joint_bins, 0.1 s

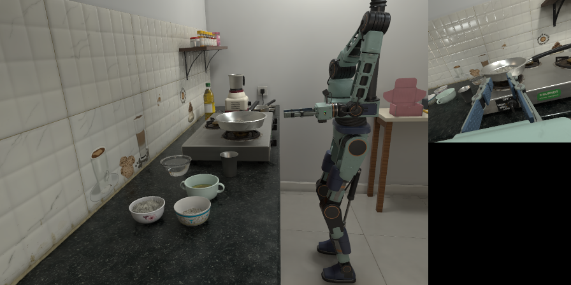R joints -103 52 -12 132 -86 77 2, 305 320 203, 100 2 -6, 2 -100 1, 40. Torso joints 444. Base. Camera 330 1712 501, 22 -93 -29, -97 -22 -6

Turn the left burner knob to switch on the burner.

128 145 131 121 131 130 138 73 128 128 128 128
